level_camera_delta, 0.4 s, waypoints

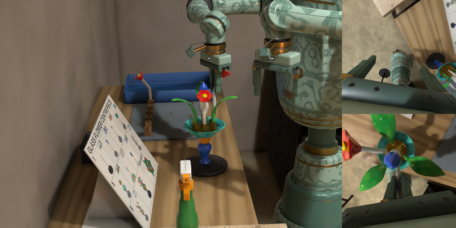R 123 575 1659, 1 100 0, -51 1 86, 11. L 257 486 1330, 1 100 0, -71 0 70, 110. Base. Camera 847, -2 37 93, 100 4 0

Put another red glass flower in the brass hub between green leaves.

R491510496500500500495 L500500500 B500500500
